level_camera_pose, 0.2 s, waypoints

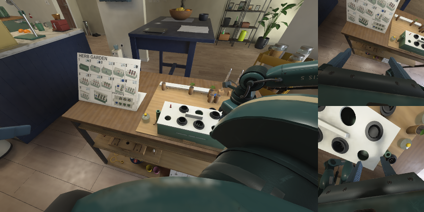R 279 390 311, 0 100 0, 91 0 41, 54. L -352 213 159, 13 70 70, 99 -1 -17, 110. Base. Head -35 44. Camera 533, 0 69 72, 100 0 0
R570598328500600500591500541054 L412553290513570570599499483110 B500500500 E500500

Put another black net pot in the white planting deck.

R585601325500600499591500541054
